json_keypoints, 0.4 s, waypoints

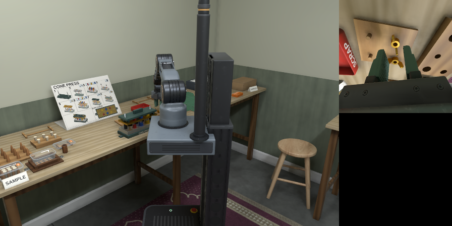R 162 -582 66, 1 1 -100, -87 49 0, 30. Base. Camera 59 1339 733, 1 -93 -35, -100 -1 -1
{"arm": {"points": [161.7, -582.8, 186.2, 184.1, -594.2, 66.3, 140.6, -569.7, 66.2]}, "base": [0.0, 0.0, 0.000]}

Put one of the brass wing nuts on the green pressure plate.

{"arm": {"points": [162.2, -583.2, 143.0, 183.8, -595.6, 23.0, 140.4, -571.0, 23.0]}, "base": [-0.3, 0.0, 0.000]}
